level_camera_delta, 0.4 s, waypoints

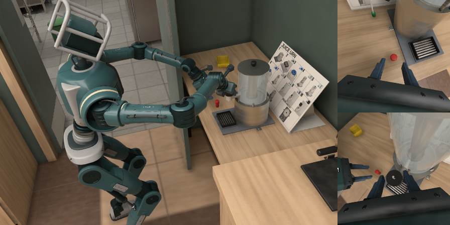R 189 892 1223, 36 75 55, 83 0 -55, 51. L 117 998 1359, 53 83 -17, -31 0 -95, 45. Base. Camera 1080, -7 63 78, 99 12 0

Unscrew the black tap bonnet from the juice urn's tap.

R500501500500569500500 L500500500 B500500500
